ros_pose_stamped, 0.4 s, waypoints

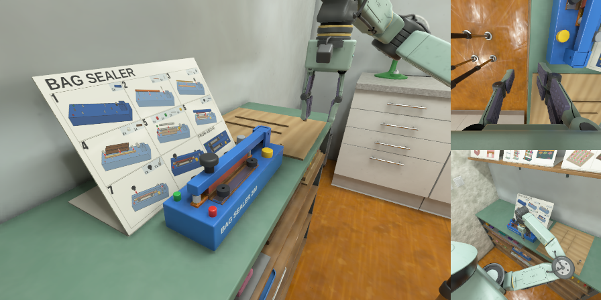R 580 72 170, 0 0 -100, 100 0 0, 42. Base. Camera 506 615 323, 46 -77 -45, -86 -51 0
pose: {position: {x: 0.5800, y: 0.0720, z: 0.1695}, orientation: {x: -0.707, y: -0.707, z: 0.000, w: 0.002}}
gripper: {position: 0.0424}
base: {forward: 0.0000, left: 0.0000, turn_left: 0.000}

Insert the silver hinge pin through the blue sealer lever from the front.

pose: {position: {x: 0.5790, y: 0.0713, z: 0.1702}, orientation: {x: -0.707, y: -0.707, z: -0.001, w: 0.002}}
base: {forward: -0.0829, left: -0.0694, turn_left: -0.002}
